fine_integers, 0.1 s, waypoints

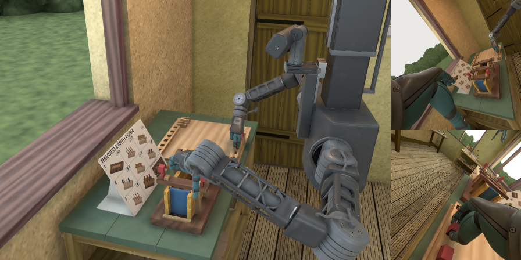R 328 -538 80, 4 -1 -100, 17 99 0, 17, tips 15 32 124, 24 64 125, 6 64 125, -10 41 58. L 470 329 433, 13 -23 -97, -48 84 -26, 96, tips 15 12 123, 21 -106 124, 4 -106 125, -13 -107 122. Base. Camera 339 1294 1104, 10 -88 -46, -99 -12 0
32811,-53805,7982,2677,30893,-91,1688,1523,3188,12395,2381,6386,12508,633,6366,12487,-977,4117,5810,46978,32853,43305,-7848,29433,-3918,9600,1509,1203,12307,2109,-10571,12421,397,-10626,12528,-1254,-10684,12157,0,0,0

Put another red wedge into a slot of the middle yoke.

32768,-53624,12189,2670,30889,-86,252,1697,4753,11921,2277,5716,12322,546,5520,12177,-978,4206,5628,46965,32838,43298,-7946,29491,-3829,9600,1509,1203,12308,2109,-10571,12422,396,-10626,12528,-1255,-10684,12157,-69,-6,0
